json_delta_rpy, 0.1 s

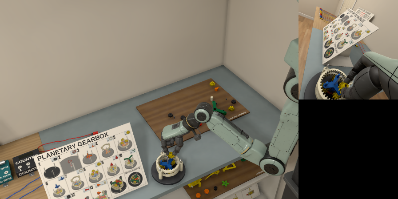R 357 380 107, -5 11 -99, 48 88 7, 3, tips 19 39 149, 21 69 151, 8 53 80, -13 50 71. Base. Camera -620 694 1271, 75 -18 -64, -30 -95 -8

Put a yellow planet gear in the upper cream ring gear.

{"arm": {"position": {"x": 0.3, "y": -1.0, "z": -0.1}, "rotation": {"roll": -0.5, "pitch": -0.2, "yaw": -0.1}, "grip": 0.00}}
